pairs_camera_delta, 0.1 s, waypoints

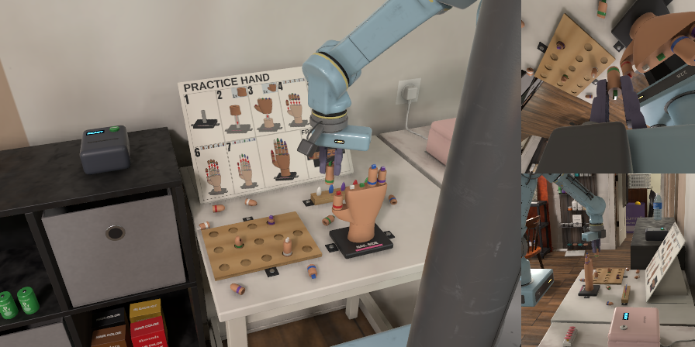R 129 -13 845, 4 85 52, 95 13 -29, 15. Base. Camera 608, -3 -86 -51

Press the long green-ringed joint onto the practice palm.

position x=+17 y=-16 z=-11 rotation rx=+0.3 ry=+9.9 rz=+5.8 grip=-6 | base forward=+0 left=+1 turn_left=+0.0
